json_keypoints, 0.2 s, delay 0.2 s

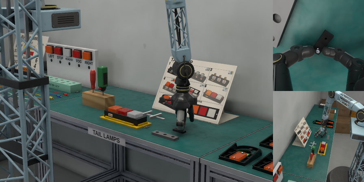R 510 -398 13, 0 0 -100, 87 49 0, 15, tips 0 -21 158, 30 125 157, 0 18 161, -30 124 157. Camera -1049 -1587 669, 71 67 -24, 69 -73 0
{"arm": {"points": [509.8, -397.6, 133.5, 494.2, -406.6, 13.6, 524.9, -389.2, 13.4], "thumb": [0.0, -20.6, 158.1], "index": [30.3, 124.9, 156.7], "middle": [0.0, 18.0, 160.6], "ring": [-30.3, 124.4, 157.0]}}

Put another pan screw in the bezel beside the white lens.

{"arm": {"points": [509.9, -397.3, 133.6, 499.9, -403.3, 13.6, 519.6, -392.1, 13.5], "thumb": [0.0, -14.4, 158.1], "index": [30.3, 124.8, 156.9], "middle": [0.0, 10.5, 160.7], "ring": [-30.3, 124.4, 156.9]}}
